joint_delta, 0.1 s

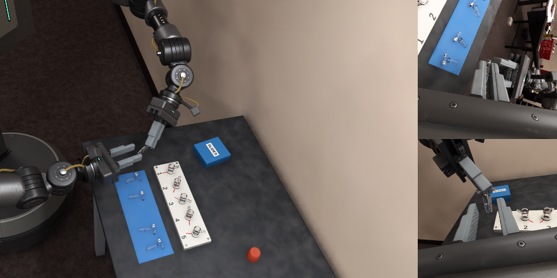R joints 72 42 -98 97 12 4 73, 649 -79 146, 52 85 -9, 86 -52 2, 30. L joints 91 16 -99 63 -30 34 141, 677 -30 158, 5 -83 -55, -30 -54 79, 6. Torso joints 664. Camera 936 -696 1041, -10 65 -75, 90 38 21

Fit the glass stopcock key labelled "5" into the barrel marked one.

R495551503536499518496500 L507496492498495495495494
